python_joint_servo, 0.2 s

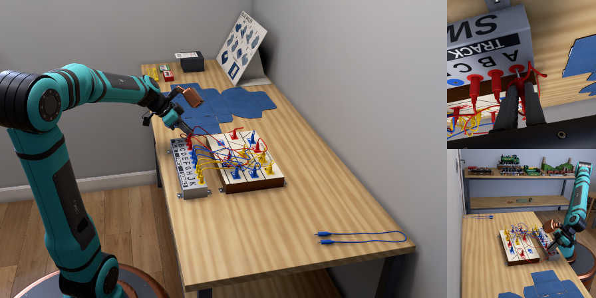R joints -47 -12 127 -45 52 84, 499 292 875, 63 -13 -76, 21 98 0, 11. Camera 20 -981 1604, 37 78 -51, 90 -43 1
arm.servo_j([-0.825, -0.215, 2.210, -0.785, 0.904, 1.460])
arm.gripper.move(0.011)

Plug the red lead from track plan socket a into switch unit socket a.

arm.servo_j([-0.837, -0.219, 2.218, -0.775, 0.910, 1.464])
arm.gripper.move(0.000)
